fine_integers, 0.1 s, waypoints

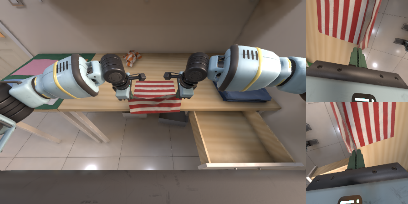R 547 -130 913, 29 7 -96, 96 1 29, 2. L 540 115 912, 28 -7 -96, -96 0 -29, 2. Base. Head 0 52. Camera 189 0 1305, 62 0 -78, 0 -100 0
54682,-13007,91331,20747,21106,3805,188,53995,11493,91178,-20795,21119,-3812,183,0,0,0,-4,8992

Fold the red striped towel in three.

58977,-12885,88366,20856,21180,3655,0,58210,11477,88166,-21241,21512,-3096,0,-3,3,0,-38,9010
